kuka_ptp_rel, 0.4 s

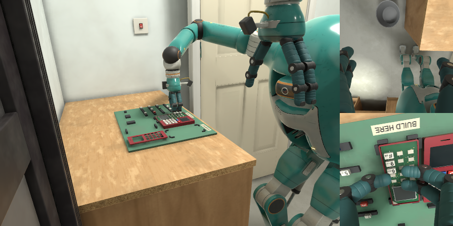R joints 117 91 -99 118 -82 70 143, 449 -306 35, 0 3 -100, 7 100 3, 13, tips 0 -16 130, 12 15 131, -12 14 131. L joints 137 84 -81 117 -61 98 -26, 413 216 243, 0 0 -100, 0 -100 0, 126, tips 0 75 145, 12 -74 147, -12 -74 147. Torso joints 384. Base. Camera 735 570 354, -27 -90 -33, -95 31 -5

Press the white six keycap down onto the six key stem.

R: PTP_REL {A1 0.54, A2 -0.98, A3 0.29, A4 0.77, A5 -0.61, A6 1.28, A7 2.12}
